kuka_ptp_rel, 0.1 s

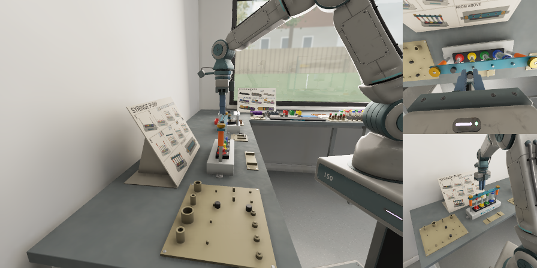R joints 23 25 -22 93 10 64 -26, 459 -326 225, -1 1 -100, -36 -93 0, 15. Torso joints 490. Camera 679 421 338, -17 -95 -26, -98 18 -1

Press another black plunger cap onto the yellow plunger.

PTP_REL {A1 0.23, A2 0.34, A3 0.01, A4 -0.33, A5 0.12, A6 0.03, A7 -0.22}
GRIP(0.0)
